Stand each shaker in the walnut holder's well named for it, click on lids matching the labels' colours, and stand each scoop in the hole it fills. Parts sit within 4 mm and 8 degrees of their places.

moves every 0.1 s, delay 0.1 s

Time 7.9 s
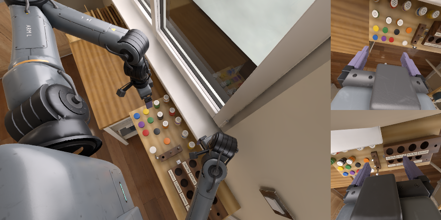C566 R546674272500600500546500411094e513648192 L476654333500600500546500411094e410563355 E562566

hold
R500497500 L500497500
R500490500e500491500 L500490500e500491500
R500483500e500482500 L500483500e500483500
R500480501e500478500 L501480501e500479500
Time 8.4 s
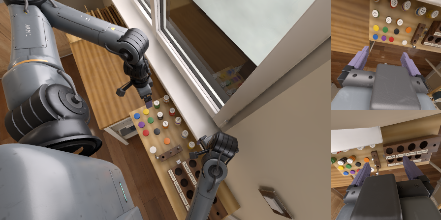C566 R546673272500600500546500411094e514648192 L476653333500600500546500411094e410562355 E562566

R500483500e500481499 L500483500e501482500
R500489500e500487499 L500489500e500488500
hold
hold
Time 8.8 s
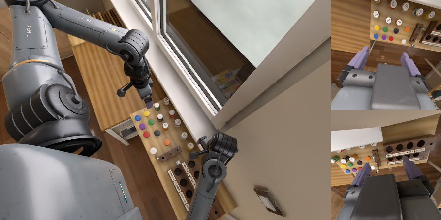C566 R546674272500600500546500411094e514648192 L476654333500600500546500411094e410563355 E562566

hold
hold
hold
R502505482
R503510464
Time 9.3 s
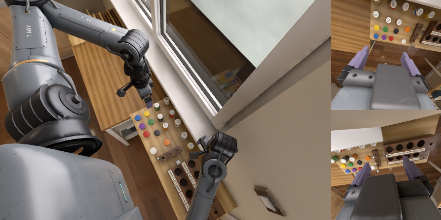C566 R546674271500600500546500411094e513649190 L476654333500600500546500411094e410563355 E562566

R504515450
R505516445
R505517442
R504517442
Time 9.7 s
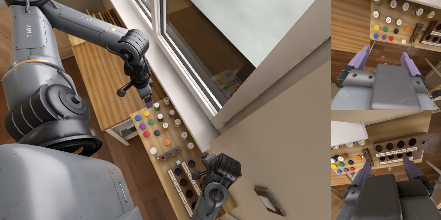C566 R548680248500600500546500411094e505652170 L476654333500600500546500411094e410563355 E562566

R505517442
R505517442
R505517442
R505517443
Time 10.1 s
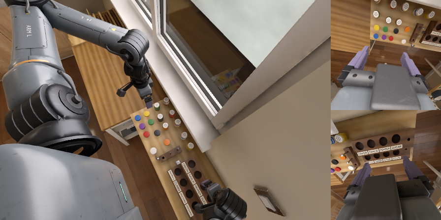C566 R550688222500600500546500411094e491650153 L476654333500600500546500411094e410563355 E562566

R505516446
R504514451
R503510464
R502507477
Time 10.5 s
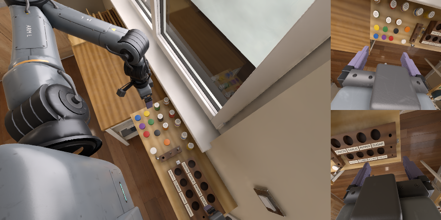C566 R551695199500600500546500411094e476646149 L476654333500600500546500411094e410563355 E562566

R502504488 L500500500
R501502494
R500501497
hold
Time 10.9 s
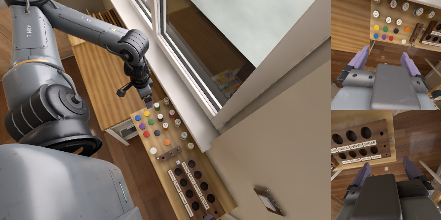C566 R552696194500600500546500411094e473646149 L476654333500600500546500411094e410563355 E562566

hold
hold
B500502500
B499508500
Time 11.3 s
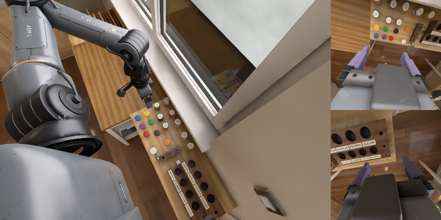C566 R552696194500600500546500411094e473646149 L476654333500600500546500411094e410563355 E562566

B498517500
B498527500
B497536500
B496543500
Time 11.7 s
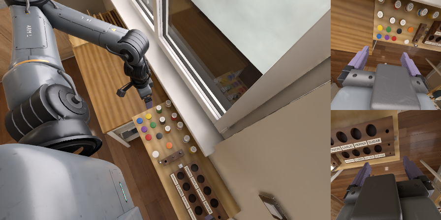C566 R552696194500600500546500411094e474646147 L476654333500600500546500411094e411563353 E562566

B495549500
B495555500
B495560500
B494564499
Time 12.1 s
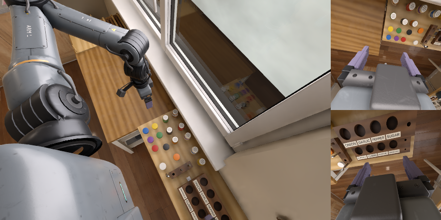C566 R552696194500600500546500411094e473646149 L476654333500600500546500411094e410563355 E562566

B494566499
B494567500
B494567500
B494566500
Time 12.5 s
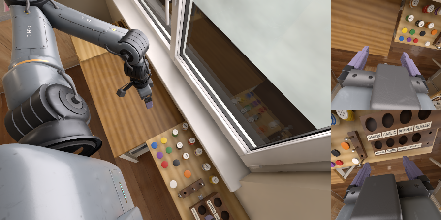C566 R552696194500600500546500411094e473646149 L476654333500600500546500411094e410563355 E562566

B494563500
B494559500
B495555500
B496549500
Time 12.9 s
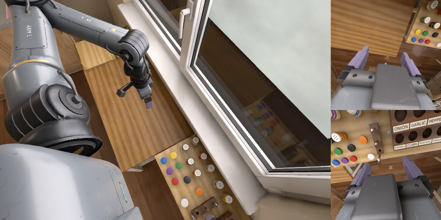C566 R552696194500600500546500411094e474646149 L476654333500600500546500411094e410563355 E562566

B496542500
B497535500
B498527500
B498518500
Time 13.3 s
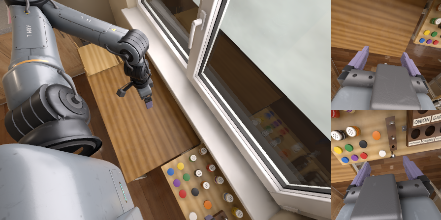C566 R552696194500600500546500411094e474646149 L476654333500600500546500411094e410563354 E562566

B499509500
hold
hold
hold
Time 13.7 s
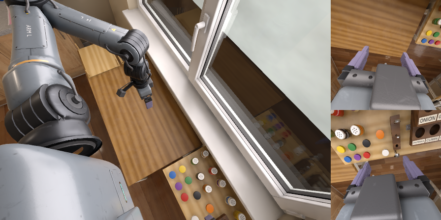C566 R552696194500600500546500411094e473646149 L476654333500600500546500411094e410563355 E562566

hold
hold
hold
E497500
E482501
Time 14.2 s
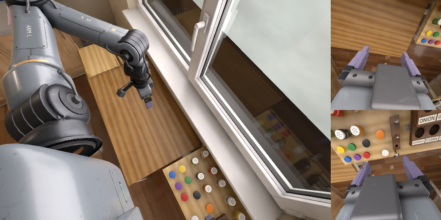C566 R552696194500600500546500411094e474646149 L475654333500600500546500411094e410563354 E562566

E454502
E420503
E390504
E369505
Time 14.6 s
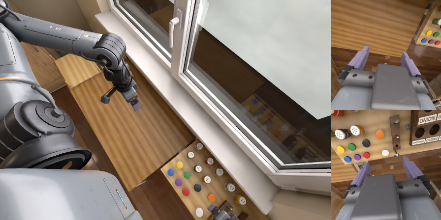C567 R562696211500600500570500428094e500646145 L449654322500600500570500428094e380563324 E546567

E359505
E363505
E381504
E409503
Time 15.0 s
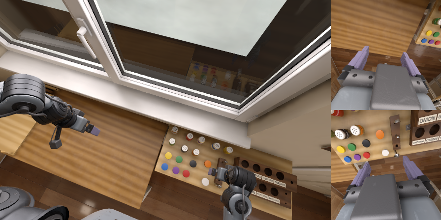C568 R565696251500600500598500480094e551645162 L409654279500600500598500480094e351562242 E511568

E444502
hold
hold
hold
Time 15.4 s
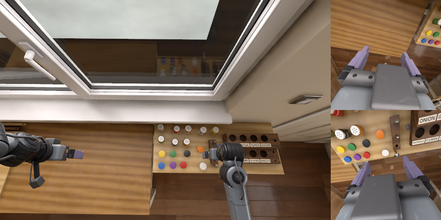C568 R561696263500600500600500499094e564645173 L403654261500600500600500499094e353562214 E500569

hold
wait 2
R484505507501500500463
R466510514
R454514519502500500500
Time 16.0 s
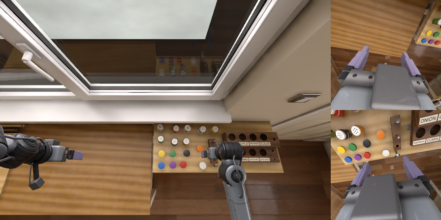C568 R556697266500600501600500499094e568646177 L403654261500600500600500499094e353562213 E500569

R449516521504500500500
R446516522505500501500
R445516523505500501500
R444516523505500501500
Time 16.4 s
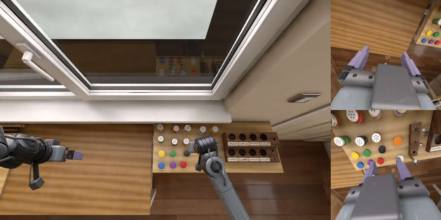C568 R534704275500600506600500499057e573650193 L403654261500600500600500499094e353562213 E500569

R444517523505500501500
R444517522505500501500
R445517522505499501500
R450520521504499501500
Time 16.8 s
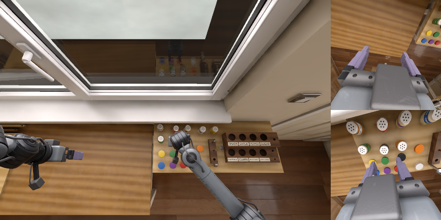C568 R510712285501599514600499499057e566652211 L403654261500600500600500499094e353562213 E500569

R457522517503500501500
R470520511
R484516506
R494511502
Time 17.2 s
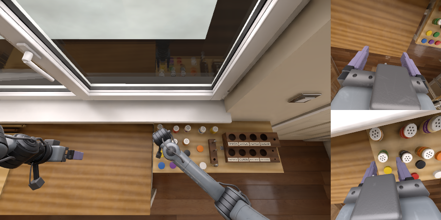C568 R494721292500599517600500499057e556651219 L403654261500600500600500499094e353562213 E500569

R498506500
R499503500
hold
R499500500
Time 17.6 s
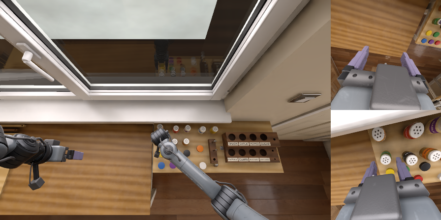C568 R493724292500599517600500499057e555651220 L403654261500600500600500499094e353562213 E500569

hold
hold
Re506499506
Re512499511
Re513498513
